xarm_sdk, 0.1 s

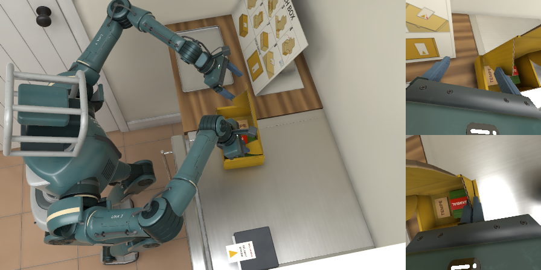R 564 -72 134, 49 -3 -87, -6 -100 0, 2. L 589 167 133, 68 -31 -67, -37 -93 6, 100. Base. Camera 373 -557 1262, 5 44 -89, 98 -18 -3
right.set_servo_cartesian([564.1, -71.7, 133.6, -179.9, -29.3, -3.5])
right.set_gripper_position(16)
left.set_servo_cartesian([588.7, 166.6, 132.7, 174.8, -47.9, -17.8])
left.set_gripper_position(775)
base.move(0.0, 0.0, 0.0)

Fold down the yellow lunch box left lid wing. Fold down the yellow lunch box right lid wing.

right.set_servo_cartesian([554.1, -70.5, 119.6, -180.2, -37.7, -3.3])
right.set_gripper_position(3)
left.set_servo_cartesian([579.3, 167.3, 124.7, 174.6, -47.9, -17.6])
